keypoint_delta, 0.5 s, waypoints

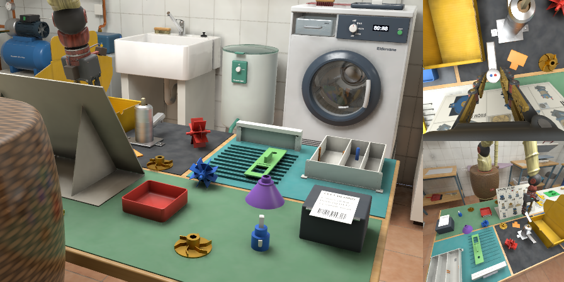R -327 381 1238, 10 98 16, 87 -1 -50, 34. Base. Camera 491, 1 34 94, 100 -2 0

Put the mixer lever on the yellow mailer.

R501575500528498483468500518 B500500500
